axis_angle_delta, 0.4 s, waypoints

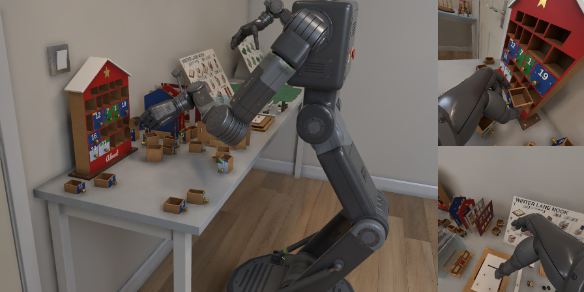R 382 -462 337, 0 50 -86, 100 0 0, 96, tips 15 -12 123, 21 106 124, 4 106 125, -13 107 122, -28 104 102. L 560 149 133, 79 -9 -61, -15 -99 -5, 25, tips 15 -19 124, 15 -71 125, 6 -45 62, -10 -43 56, -22 -42 51. Base. Camera -179 1388 587, 32 -88 -35, -94 -35 3

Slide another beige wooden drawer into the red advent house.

right position: 0.0 0.1 0.0
left position: 1.1 0.0 -0.1; rotation: -0.70 -0.15 0.70 4.0; gripper: 0.9; thumb: 0.2 -2.6 -0.6; index: 0.2 2.4 -0.7; middle: 0.0 0.1 0.1; ring: 0.0 0.0 0.0; little: 0.1 0.1 0.1
base: 0.0 0.0 0.0
